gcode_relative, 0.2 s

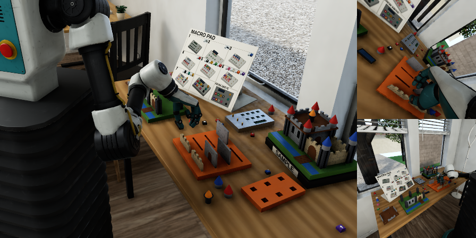R 267 -414 115, -17 -11 -98, 59 -81 -1, 23, tips 15 28 125, 24 66 125, 6 66 125, -10 40 66, -22 39 60. Base. Camera -733 -655 728, 84 23 -50, 26 -96 0

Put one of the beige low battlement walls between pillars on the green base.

G91 G1 X0.5 Y4.5 Z0.7 A-0.1 B0.0 C0.0 S23.0
M100 (base) -0.2 1.1 0.0
